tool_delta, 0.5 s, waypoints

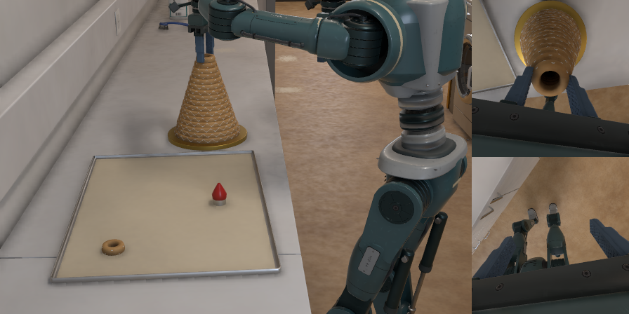R 266 468 1969, 0 100 0, 57 0 82, 110. L -91 452 1900, -1 100 0, 39 0 92, 50. Base. Camera 689, -1 37 93, 100 1 0

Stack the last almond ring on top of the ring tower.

L500500492500500500507 B500500500
